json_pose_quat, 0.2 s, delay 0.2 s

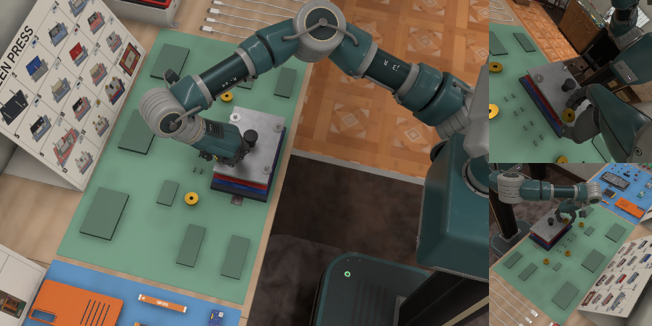R 524 -41 85, 1 1 -100, -92 -39 -1, 37, tips 15 21 124, 24 73 125, 6 72 125, -10 41 65, -22 39 59. Base. Camera 351 498 1051, 11 -48 -87, -97 -26 2
{"arm": {"position": [0.524, -0.041, 0.085], "rotation": [0.004, -0.833, 0.554, -0.001], "gripper": 0.037, "thumb": [0.015, 0.021, 0.124], "index": [0.024, 0.073, 0.125], "middle": [0.006, 0.072, 0.125], "ring": [-0.010, 0.041, 0.065], "little": [-0.022, 0.039, 0.059]}, "base": [0.000, 0.000, 0.000]}

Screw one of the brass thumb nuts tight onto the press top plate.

{"arm": {"position": [0.524, -0.042, 0.086], "rotation": [0.001, -0.991, 0.135, -0.001], "index": [0.024, 0.072, 0.125], "little": [-0.022, 0.040, 0.059]}}
